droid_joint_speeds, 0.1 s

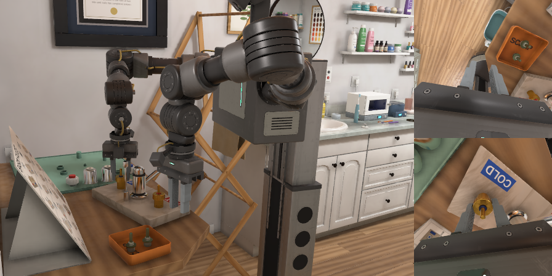R joints 93 16 -109 105 -72 -2 106, 476 -117 73, 0 0 -100, -95 30 0, 36. L joints 119 53 -128 129 -69 5 6, 409 359 161, 0 0 -100, 43 -90 0, 28. Torso joints 778. Base. Camera 662 1221 550, -33 -91 -24, -94 34 3

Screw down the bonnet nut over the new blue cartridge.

[0.00, 0.00, 0.00, 0.00, -0.01, 0.00, 0.02, 0.51, 0.00, 0.00, 0.00, 0.01, 0.00, 0.00, 0.00, 0.74, 0.000, 0.000, 0.000, 0.00]
